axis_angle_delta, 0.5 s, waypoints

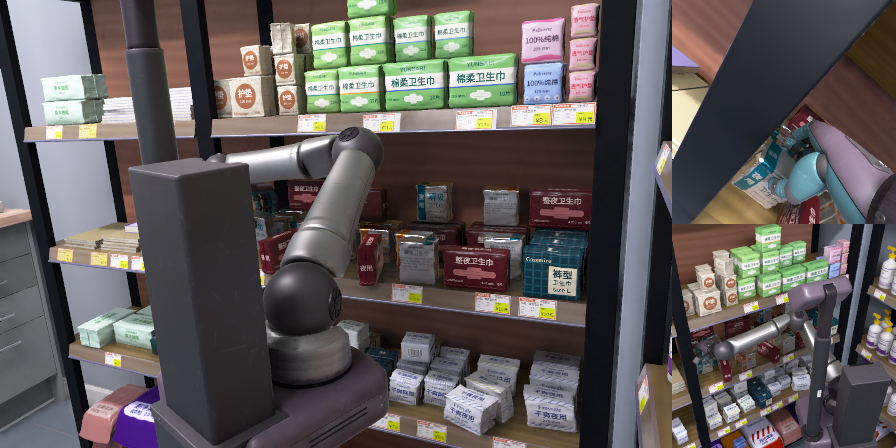R 363 570 1011, 32 18 -93, 82 44 37, 34, tips 16 20 125, 21 68 125, 4 68 125, -12 63 122, -27 64 109. Base. Camera -391 -607 1330, 64 73 -25, 74 -67 -7

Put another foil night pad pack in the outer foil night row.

position: 0.9 0.7 -3.5; rotation: -0.93 0.07 -0.36 1.7; gripper: 1.8; thumb: -0.1 0.5 -0.1; index: 0.0 -0.1 0.0; middle: 0.0 -0.1 -0.1; ring: 0.0 -0.2 0.0; little: 0.0 0.0 0.0
base: 0.0 0.0 0.0
